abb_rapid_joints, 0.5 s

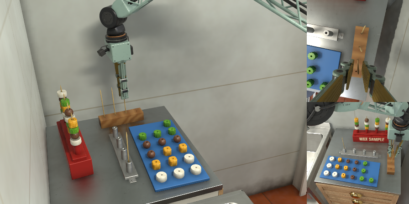R joints -44 57 66 -1 59 -48, 729 678 1042, -2 -4 -100, 100 4 -2, 24. Torso joints 255. Camera -581 931 1689, 85 -25 -47, -30 -95 -3
MoveAbsJ [-44.3,56.9,66.2,-0.6,59.2,-47.9], vmax, fine, tool0;
g_MoveTo 24.0;
Set_torso [254.5];

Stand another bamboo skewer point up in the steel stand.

MoveAbsJ [-44.3,57.6,67.1,-0.6,57.3,-47.9], vmax, fine, tool0;
